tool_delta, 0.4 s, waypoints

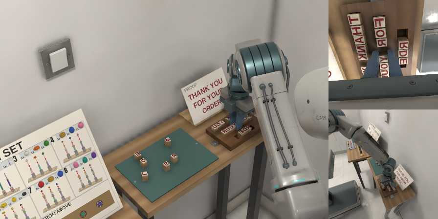R 197 1030 1141, 0 100 0, 63 0 -77, 16. Base. Camera 1056, -2 64 76, 100 3 0

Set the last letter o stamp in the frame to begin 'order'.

R500500500500500500515 B500500500
